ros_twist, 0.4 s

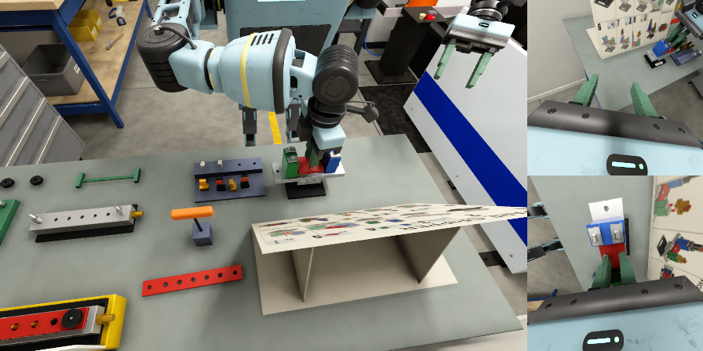R 517 -2 120, 0 -1 -100, 99 11 0, 16. L 408 338 230, 63 -44 -64, -57 -82 0, 58. Base. Camera 858 -165 566, -56 9 -82, 12 99 2

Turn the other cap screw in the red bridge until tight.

right_twist: {linear: {x: 0.019, y: 0.000, z: -0.001}, angular: {x: -0.01, y: 0.01, z: 1.79}}
right_gripper: {position: 0.016}
left_twist: {linear: {x: 0.000, y: 0.000, z: 0.000}, angular: {x: 0.00, y: 0.00, z: 0.00}}
left_gripper: {position: 0.058}
cmd_vel: {linear: {x: 0.000, y: 0.000}, angular: {z: 0.000}}
